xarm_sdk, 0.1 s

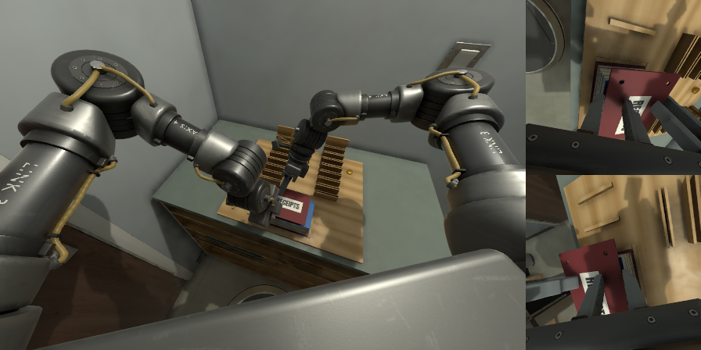R 457 -145 106, -20 36 -91, 80 -47 -37, 28. L 378 -95 103, 22 -34 -91, 80 -47 37, 28. Base. Camera 125 -15 613, 62 -11 -78, -18 -98 0
right.set_servo_cartesian([456.9, -145.4, 106.4, -158.1, -11.4, 55.2])
right.set_gripper_position(217)
left.set_servo_cartesian([378.5, -94.7, 102.9, 158.2, 10.0, 55.8])
left.set_gripper_position(215)
base.move(0.0, 0.0, 0.0)

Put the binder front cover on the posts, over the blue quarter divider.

right.set_servo_cartesian([442.0, -162.2, 105.1, -157.4, -11.2, 55.3])
right.set_gripper_position(202)
left.set_servo_cartesian([369.8, -114.6, 102.7, 157.4, 10.2, 55.9])
left.set_gripper_position(201)
